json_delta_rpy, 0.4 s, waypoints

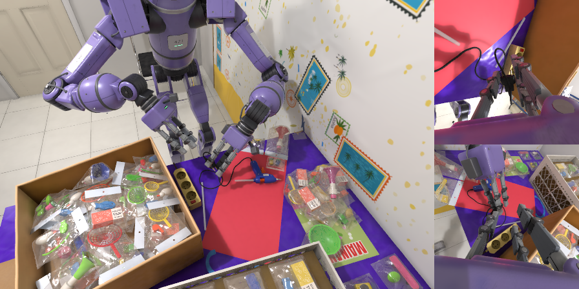R 559 -85 954, 51 52 -68, 79 -60 13, 36. L 605 4 839, 15 -63 -76, 56 -58 59, 31. Camera 1124 -165 1568, -63 21 -75, 32 95 -1

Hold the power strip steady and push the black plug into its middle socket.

{"right": {"position": {"x": 4.7, "y": 13.7, "z": -6.0}, "rotation": {"roll": 0.2, "pitch": -1.0, "yaw": -0.5}}, "left": {"position": {"x": 2.3, "y": 4.0, "z": 3.9}, "rotation": {"roll": -9.2, "pitch": 8.7, "yaw": 10.8}, "grip": 0.00}}
